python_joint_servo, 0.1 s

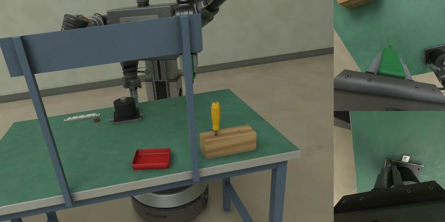R joints 99 -10 -113 126 -65 -7 -99, 302 -6 66, 0 0 -100, 62 79 0, 18. L joints 135 48 -122 133 -72 23 -9, 397 317 254, 0 0 -100, 0 -100 0, 42. Torso joints 772. Base. Camera 1487 617 575, -85 -33 -41, -31 94 -10
right.servo_j([1.729, -0.168, -1.968, 2.205, -1.135, -0.119, -1.729])
right.gripper.move(0.018)
left.servo_j([2.350, 0.832, -2.132, 2.329, -1.258, 0.398, -0.156])
left.gripper.move(0.042)
torso.move(0.772)
base.move(0.000, 0.000, 0.000)

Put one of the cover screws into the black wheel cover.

right.servo_j([1.825, -0.130, -1.880, 2.267, -1.146, -0.019, -1.674])
right.gripper.move(0.021)
left.servo_j([2.351, 0.830, -2.130, 2.328, -1.258, 0.400, -0.155])
left.gripper.move(0.030)
